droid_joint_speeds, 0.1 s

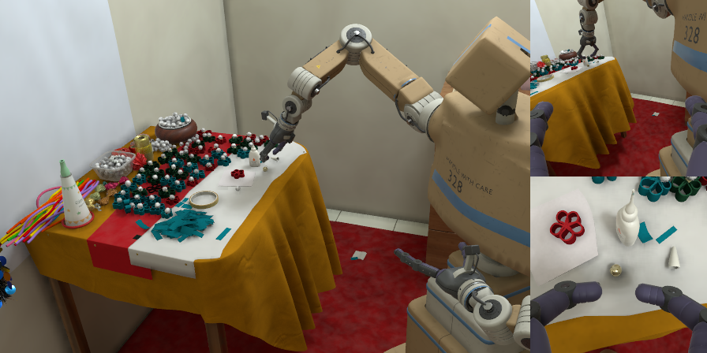R joints -13 123 5 108 -64 -6 -89, 383 -610 56, 26 -43 -87, -86 -51 0, 29, tips 0 -23 130, 0 23 131. L joints 34 49 -19 121 -58 38 139, 304 106 131, -16 -99 -7, -98 16 -13, 126, tips 0 75 146, 0 -74 147. Torso joints 307. Camera 945 878 869, -30 -82 -49, -92 38 -8

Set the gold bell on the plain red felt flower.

[0.01, -0.01, -0.01, -0.01, 0.00, 0.00, -0.02, 0.77, 0.000, 0.000, 0.000, 0.000, 0.000, 0.000, 0.00, 0.00, 0.00, 0.00, 0.00, 0.00, 0.00, 0.00, 0.000, 0.000, 0.000, 0.000, 0.000, 0.000, 0.000]
